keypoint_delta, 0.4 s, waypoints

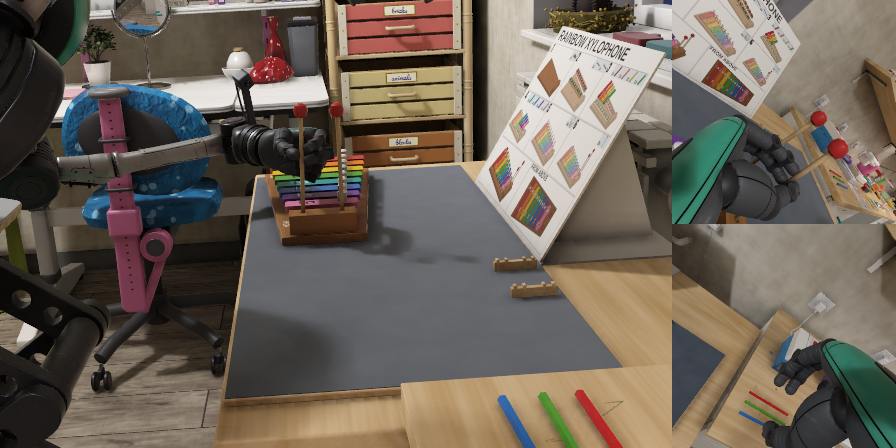R 41 25 680, 0 100 0, 100 0 4, 36, tips 15 21 124, 24 73 125, 6 72 125, -10 40 66, -21 39 60. L -62 269 1213, 4 0 -100, -100 0 -4, 2, tips 16 -38 124, 24 -55 125, 6 -55 125, -10 -41 59, -22 -41 54. Camera 403, -2 29 96, 100 5 0

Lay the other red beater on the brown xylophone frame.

R500500500504500501495500499t500500500i500500500m500501501r500500500l500500501 L500498500496503500505503501t500503501i500498500m500498500r500500501l501501501
